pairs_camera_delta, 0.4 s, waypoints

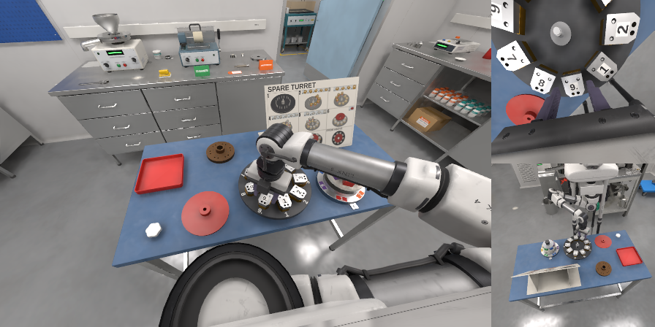R 63 101 524, 0 66 76, 88 36 -30, 50. Base. Head -9 49. Camera 549, 0 -66 -75

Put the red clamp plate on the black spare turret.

position x=-64 y=-16 z=-14 rotation rx=-0.3 ry=-3.6 rz=-4.3 | base forward=+0 left=+0 turn_left=+0.0
